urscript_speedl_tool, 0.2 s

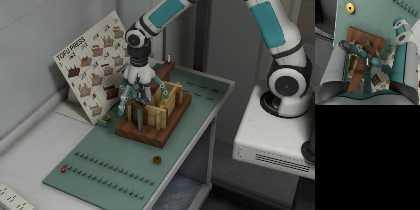R -58 1003 1332, -1 100 -1, -54 0 84, 19, tips 0 -17 132, 90 -29 145, 11 14 132, -10 14 132, -89 -29 145. Base. Camera 1960, 0 61 79, 100 0 0

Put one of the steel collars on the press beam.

speedl(in_tool([0.001, -0.001, 0.026, 0.00, 0.00, 0.00]), a=5)
rq_move(249)
set_thumb([0.000, 0.000, 0.000])
set_index([0.000, 0.000, 0.000])
set_middle([0.003, 0.003, 0.005])
set_ring([0.000, 0.000, 0.000])
set_little([0.000, 0.000, 0.000])
set_base([0.000, 0.000, 0.00])
